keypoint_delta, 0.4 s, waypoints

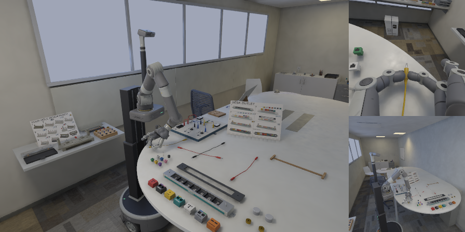R -192 759 1401, -68 65 -33, -52 -12 84, 4, tips 0 -16 158, 30 95 176, 0 11 161, -30 103 173. Base. Camera 798, -1 35 94, 100 2 0

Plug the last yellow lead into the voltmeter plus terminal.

R520440514514515503518517495t500507496i500499500m500487492r500495502 B500500500
